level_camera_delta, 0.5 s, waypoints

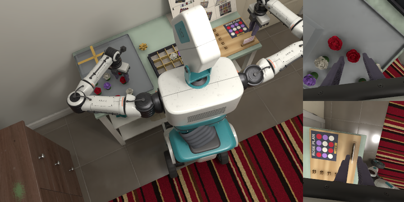R 432 1334 972, 0 100 0, 39 0 -92, 22. L -323 1403 752, 0 100 0, 93 0 -37, 56. Base. Camera 1461, -10 92 39, 99 11 0

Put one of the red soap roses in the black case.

R500500500 L501506500500500500480 B500500500
